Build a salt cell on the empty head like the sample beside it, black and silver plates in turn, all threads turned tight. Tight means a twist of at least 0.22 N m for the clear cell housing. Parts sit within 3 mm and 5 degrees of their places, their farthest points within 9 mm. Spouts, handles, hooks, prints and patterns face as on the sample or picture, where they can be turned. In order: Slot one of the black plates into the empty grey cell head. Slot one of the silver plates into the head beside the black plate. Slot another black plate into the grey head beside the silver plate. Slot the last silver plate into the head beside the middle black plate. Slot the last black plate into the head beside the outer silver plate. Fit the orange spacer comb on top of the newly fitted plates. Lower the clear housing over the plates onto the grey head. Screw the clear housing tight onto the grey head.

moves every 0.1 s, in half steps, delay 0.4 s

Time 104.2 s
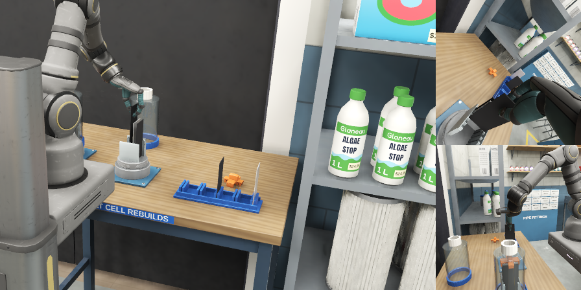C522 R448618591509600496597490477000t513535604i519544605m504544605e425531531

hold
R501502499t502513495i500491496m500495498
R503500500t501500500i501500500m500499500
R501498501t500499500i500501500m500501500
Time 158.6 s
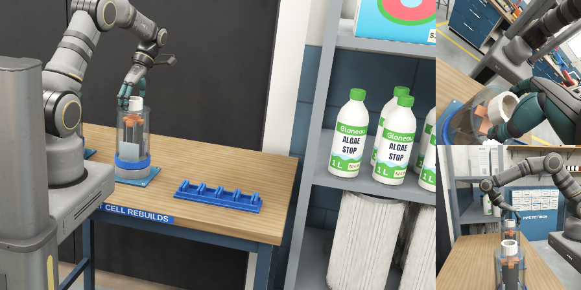C522 R448610590500600500454500411061t512502604i518576605m504576605e431540545

Rt500504500i500495500m500495500
Rt500501500i500499500m500499500
Rt501511499i500494499m500497499
Rt501522496i500486498m500493498
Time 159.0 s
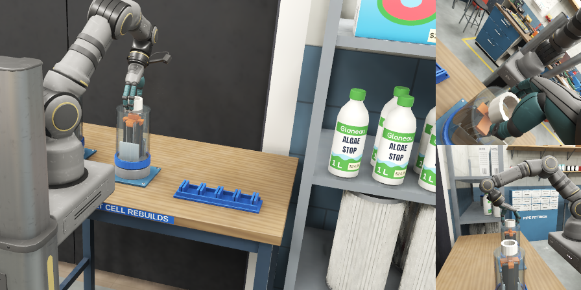C522 R448610590500600500477500403049t513508605i518570605m504570605e441542542

Rt502531493i499480497m500489498
R501500501500506500500t502529493i499481497m500490498
R500500500500518500500t502530492i499479496m500487497
R500500500501542499500
R500502500503578500500
R500502500501606501500
R500502500501624501500
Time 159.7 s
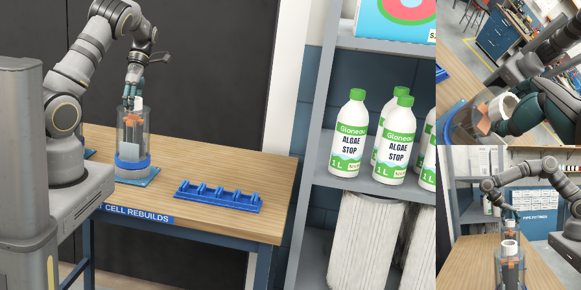C522 R448610590500600500477500403044t513511604i518568605m503568605e441542542

R499500501500628500500
R499500501500630500500
R499502501501628501500
R499502501501628501500
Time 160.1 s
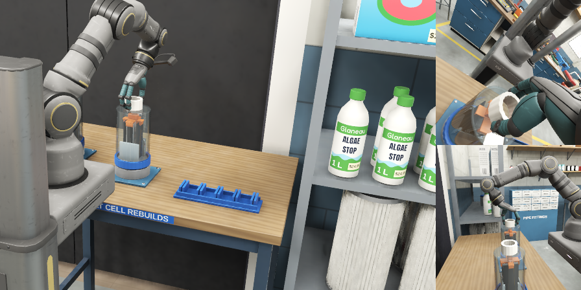C522 R448610590500600501443501418044t513512604i518568605m503568605e443542540

R499500501501628501500
R500500503500628500500
R500500503500628500500
R500500503500628500500
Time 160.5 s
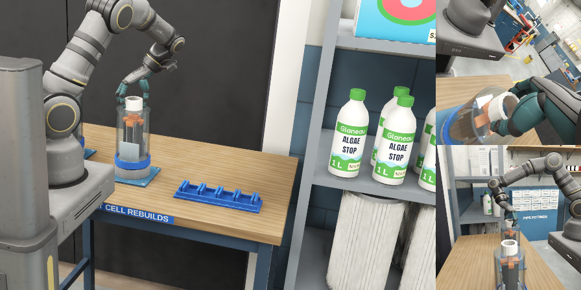C522 R448610590500600500402500480044t514511604i518568605m503568605e442537532

R501500504500628500500t501531492m501489498
R501500504500628500500
R501500504500628500500
R503502503500628500500
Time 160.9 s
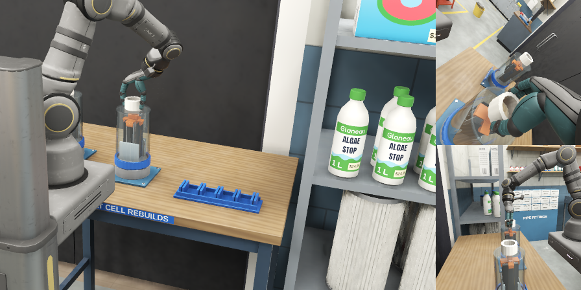C522 R448610590500600500416500554044t514511604i518567605m503567605e432529521

R503500503501626501500e406508472
R503498503503622500500
R501496504503620500500
R501496504500622500500e327570566
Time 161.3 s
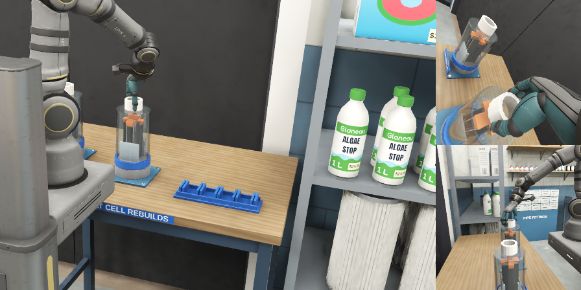C522 R447610590500600500476500597044t513511604i518567605m504567605e416526511

R503498503500626500500
R504500502500628500500
R504500502500630500500
R506500500501630501500
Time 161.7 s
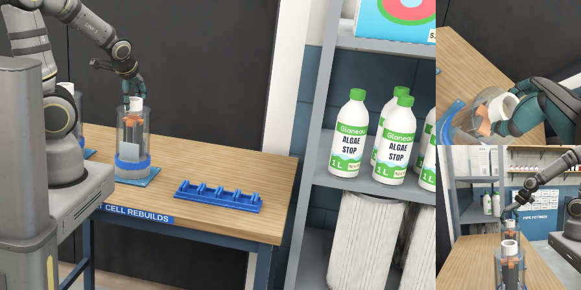C522 R447610591500600501547500588044t512511604i518567605m504568606e398529508

R504500499500630500500e469618612
R504500499500628500500
R503502500500628500500e536558602
R501500499501628501500e561528593
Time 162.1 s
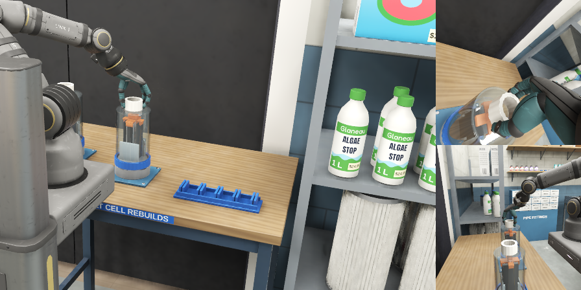C522 R448610591500600500594500533044t511511604i518567605m504568606e370548525

R501500499501624501500t505531492m500488497e576500580
R501500499501608501500e575492564
R501500499500588500500e569482546
R500500500500566500500
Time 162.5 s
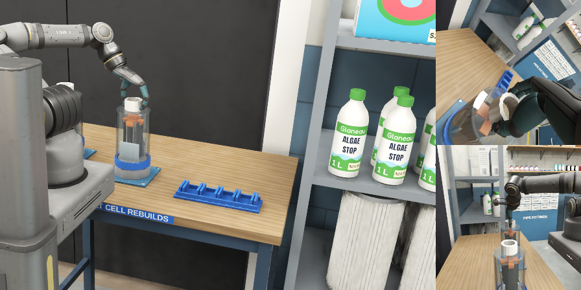C522 R448611591500600500591500458044t511511604i518567605m504568606e368566543

R500500500500552500500
R500500500501544501500e536490516
R500500500501542501500e538482512
R500498500501542501500
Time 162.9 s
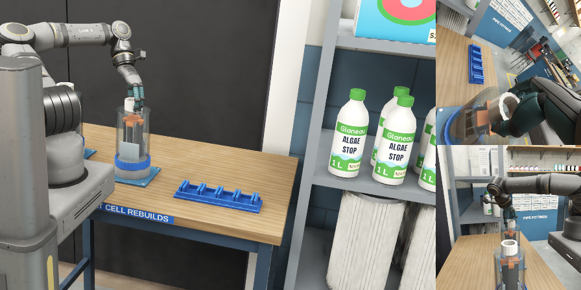C522 R448611591500600500546500411044t512511604i518567605m503568606e380565555

R500500500501542501500e536484510
R500500500500542500500
R499498501500538500500t508531492e531488507
R499498501500532500500
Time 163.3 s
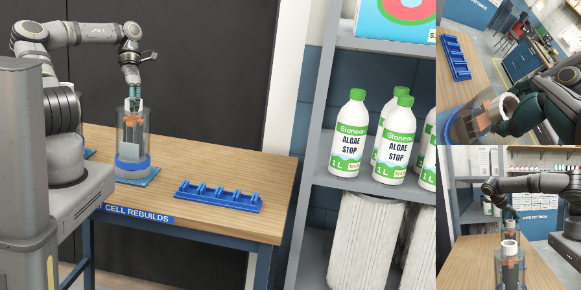C522 R448611591500600500515500401044t511511604i519567605m504568606e389563559

R499498501501524501500
R499500501501518501500
R499500501501516501500t510531492m500487497
R499498501501514501500
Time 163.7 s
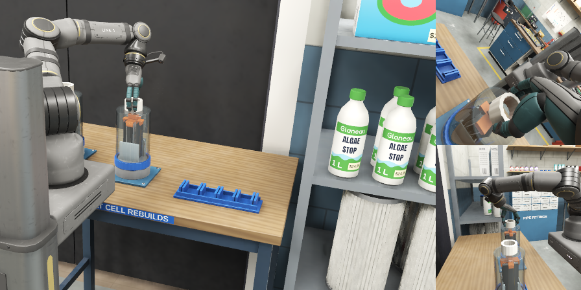C522 R449611590501600500494500400044t509512604i519567605m504568606e393562561

R499498501500516500500e510492499
R499498501500516500500t511531492
R499498501501516499500
R499498501503516500500
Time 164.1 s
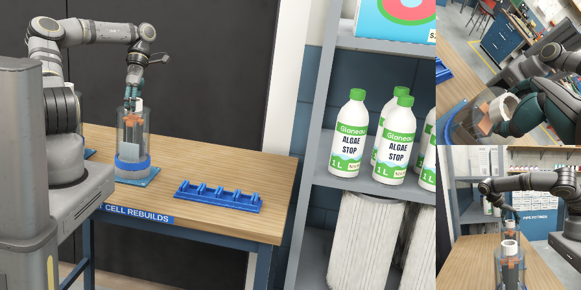C522 R449611590500600500482500402044t509512604i519567605m504568606e395562562

R500500500500498500500t513531491i496479495
hold
hold
Rt514531491i497480495
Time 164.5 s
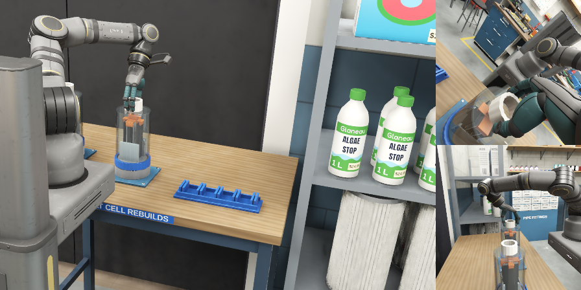C522 R449611590500600500474500404043t509512604i520567605m505569606e397561562

hold
Rt510521496i498486498m499491498
R500498500t502505500i499497500m500498500
R500496500t500499500i500501500m500501500
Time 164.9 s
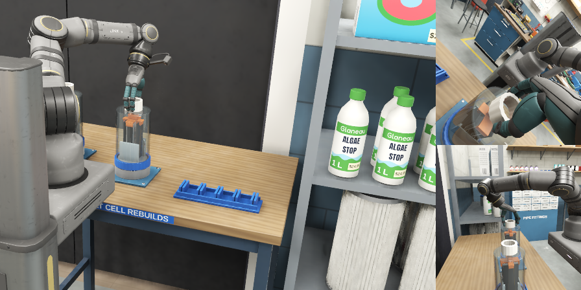C522 R449611590500600499476499403044t510512604i519567605m505568606e397561562

R499494501t500499500i500501500m500502500
R499494501t500499500i500502500m500502500
R500494500t500498500i500502500m500502500
R500492500500498500500t501492500i499506500m500506500
R503486500500494500500t502489500i499512500m499510500
R503474500500488500500t503492500i499509500m499508500
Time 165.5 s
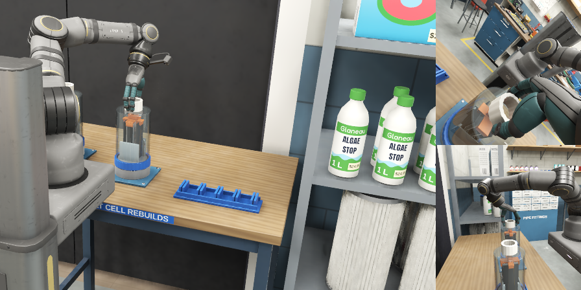C522 R449611590500600499476499403048t509509604i519569605m505570606e397561562

R501456499500478500500i499504500m499503500
R500442494500468500500m499500499
R498432489500460500500t501500500i500499500
R497430479500458500500
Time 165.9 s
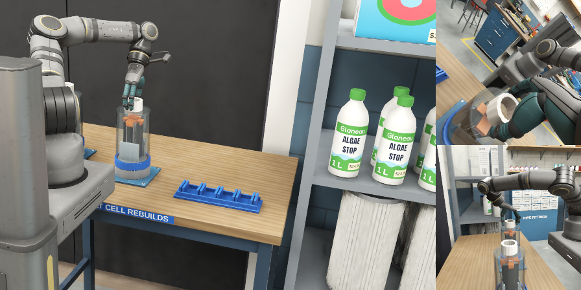C522 R448609591500600499477499403064t511501604i518578606m504578606e397560561

R493432469500458500500
R492442464500462500500e471454448
R494456470499470501500
R497472479499480501500
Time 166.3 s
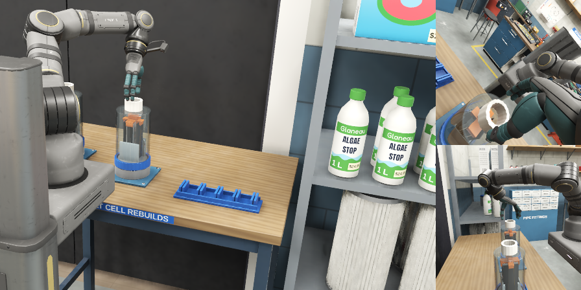C522 R448599589500600500496500400067t512499604i518579606m503579605e394555557

R501486489
hold
hold
hold
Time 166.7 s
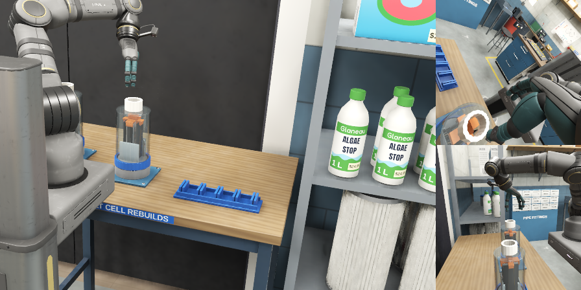C522 R447590584500600500516500401067t513499604i518579606m503579605e390549550

hold
hold
R503498500
hold
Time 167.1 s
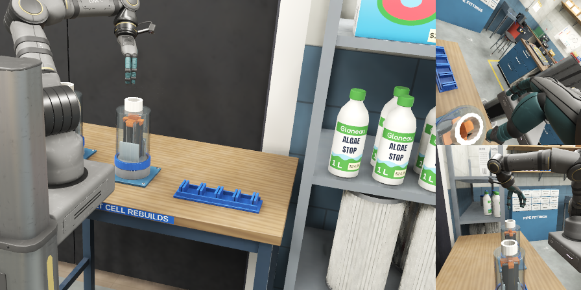C522 R447588583500600500520500402067t513499604i518579606m503579605e389548548

hold
hold
hold
hold
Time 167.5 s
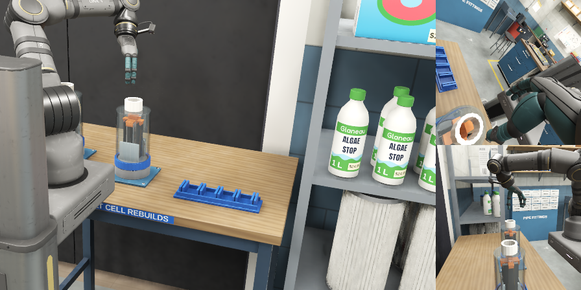C522 R447588583500600499520499402067t513499604i518579606m503579605e389548548

hold
hold
hold
hold
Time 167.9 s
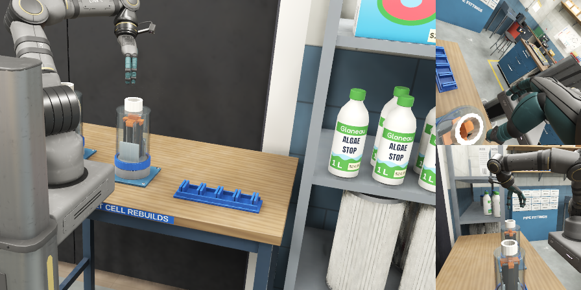C522 R447588583500600499520499402067t513499604i518579606m503579605e389548548

done
